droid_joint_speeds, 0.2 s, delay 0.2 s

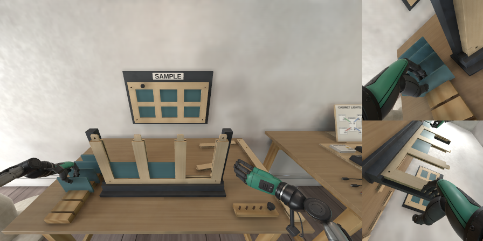R joints -15 25 15 118 80 -40 -125, 490 -289 990, 94 -12 -31, 16 98 8, 67, tips 15 6 124, 21 88 126, 4 87 126, -13 88 122, -28 90 109. L joints 54 62 -65 47 103 -38 -32, 546 569 863, 0 0 -100, -100 4 0, 12, tips 15 -34 125, 24 -60 126, 6 -61 125, -10 -40 66, -21 -39 59. Torso joints 335. Base. Head 0 24. Camera 113 0 1423, 90 0 -45, 0 -100 0

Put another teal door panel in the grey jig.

[0.00, 0.00, 0.00, 0.00, 0.00, 0.00, 0.00, 0.30, 0.000, 0.000, 0.000, 0.000, 0.000, 0.000, 0.000, 0.000, 0.000, 0.000, 0.000, 0.000, 0.000, 0.000, 0.000, 0.00, 0.00, 0.00, 0.00, 0.00, 0.00, 0.00, 1.00, 0.000, -0.001, -0.002, -0.001, -0.002, 0.004, 0.000, 0.016, 0.000, 0.000, 0.000, 0.000, 0.000, 0.000, 0.000, 0.000, 0.000, 0.000, 0.00, 0.00, 0.00]
